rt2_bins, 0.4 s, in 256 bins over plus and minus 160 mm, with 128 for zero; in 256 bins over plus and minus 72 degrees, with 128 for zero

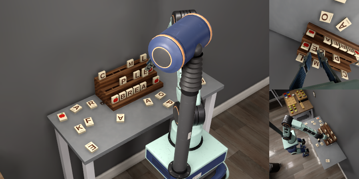R 552 -212 167, 55 2 -84, -54 77 -34, 26. Base. Camera -667 789 1245, 63 -47 -62, -59 -80 0

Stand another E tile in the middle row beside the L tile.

0 145 128 133 115 163 174 207 128 128 128
